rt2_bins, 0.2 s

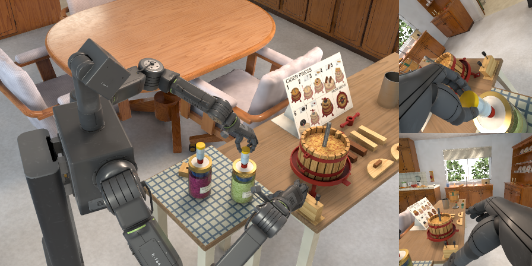R 521 -278 435, 24 75 -62, 96 -7 29, 81, tips 13 -10 103, 18 89 104, 3 90 105, -11 90 102, -24 88 86. L 611 101 257, 2 -2 -100, -95 32 -3, 26, tips 13 -21 104, 18 -59 105, 3 -60 105, -10 -53 102, -23 -55 92. Base. Camera -104 -1075 1441, 32 71 -63, 92 -40 1

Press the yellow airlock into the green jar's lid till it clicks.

0 128 128 128 128 128 128 0 128 128 128 128 128 128 128 128 128 128 128 128 128 128 128 128 128 124 128 128 128 219 129 123 124 127 131 126 128 130 127 128 128 128 128 128 128 128 128 128
